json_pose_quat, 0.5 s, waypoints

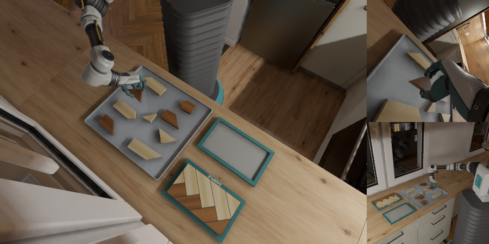R 344 -452 66, 26 12 -96, -37 93 2, 39, tips 16 18 124, 24 72 126, 6 72 125, -10 41 58, -22 41 52. Base. Camera 891 -447 851, -38 15 -91, 39 92 -1
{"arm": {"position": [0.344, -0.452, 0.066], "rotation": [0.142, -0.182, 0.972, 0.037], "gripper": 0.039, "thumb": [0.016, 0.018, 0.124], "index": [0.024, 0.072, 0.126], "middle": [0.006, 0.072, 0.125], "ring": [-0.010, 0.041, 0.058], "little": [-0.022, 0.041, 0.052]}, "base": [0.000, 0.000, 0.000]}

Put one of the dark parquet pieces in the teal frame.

{"arm": {"position": [0.403, -0.428, 0.067], "rotation": [0.150, 0.013, 0.989, 0.008], "gripper": 0.024, "thumb": [0.016, 0.027, 0.123], "index": [0.024, 0.069, 0.125], "middle": [0.006, 0.067, 0.124], "little": [-0.022, 0.042, 0.051]}, "base": [0.001, 0.000, 0.001]}
